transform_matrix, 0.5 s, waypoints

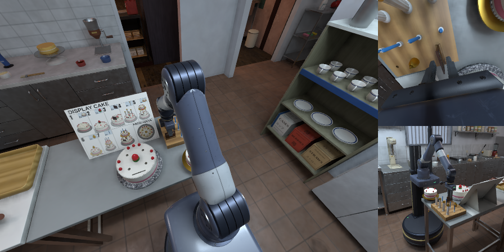R 554 31 96, 0 0 -100, -100 1 0, 28. Base. Camera 14 125 779, 60 -24 -76, -37 -93 0
matrix: -0.010 -1.000 0.005 0.554 -1.000 0.010 0.000 0.031 0.000 -0.005 -1.000 0.096; gripper: 0.028
base: 0.000 0.000 0.000

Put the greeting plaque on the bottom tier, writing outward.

matrix: -0.010 -1.000 0.004 0.553 -1.000 0.010 0.000 0.032 0.000 -0.004 -1.000 0.083; gripper: 0.000
base: 0.000 0.000 -0.001
